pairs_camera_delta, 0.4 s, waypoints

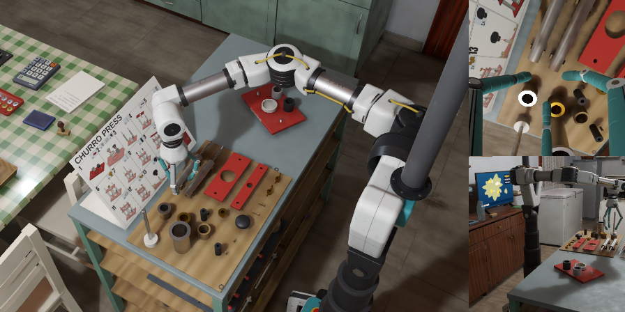R -176 84 1654, 1 62 78, 82 45 -36, 56, tips 0 -35 199, 30 17 199, -30 17 199. Base. Camera 1461, 0 -62 -78

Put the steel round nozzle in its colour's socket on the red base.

position x=-49 y=+54 z=-18 rotation rx=+0.1 ry=-0.3 rz=+0.2 grip=+1 index index_x=+0 index_y=+0 index_z=+0 middle middle_x=+0 middle_y=+0 middle_z=+0 | base forward=+0 left=+0 turn_left=+0.0
